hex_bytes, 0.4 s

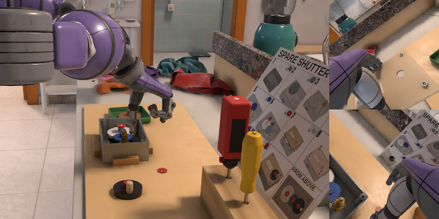R -20 335 839, 0 100 1, 87 0 49, 43, tips 15 3 125, 16 78 110, 6 43 74, -10 40 66. L -173 313 1327, 12 99 -2, -98 11 -19, 96, tips 15 16 120, 21 -112 120, 5 -112 121, -12 -111 119. Base. Camera 445, 1 33 94, 100 -3 0

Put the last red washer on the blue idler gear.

61A87195F80C7EF7B2BB28078B971A8037B0804800800800800800800800800800800800800000800800800800800800800800800800800800800800800
